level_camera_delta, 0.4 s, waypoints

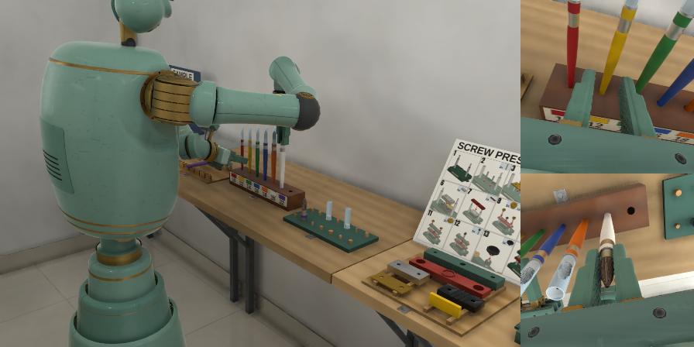R 75 441 1580, 0 100 0, 62 0 -78, 14. L -58 540 1691, 73 37 58, 62 0 -78, 25. Base. Camera 647, 0 33 94, 100 -1 0

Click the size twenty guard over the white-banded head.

R500495500500499500511 L499500499500500500500 B500501500
